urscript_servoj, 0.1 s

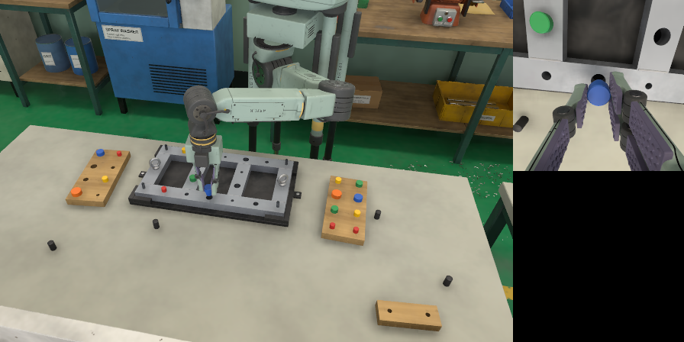R joints -58 101 78 103 76 99 110, 709 47 85, 0 0 -100, -39 92 0, 22. Torso joints 571. Base. Camera 1337 519 806, -67 -35 -66, -47 88 1
servoj([-1.0159, 1.7701, 1.3678, 1.7898, 1.3309, 1.7218, 1.9259])
rq_move(208)
set_torso([0.571])
set_base([0.000, 0.000, 0.0000])

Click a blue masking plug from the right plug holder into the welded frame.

servoj([-1.0191, 1.7501, 1.3904, 1.8080, 1.3540, 1.7008, 1.9190])
rq_move(255)
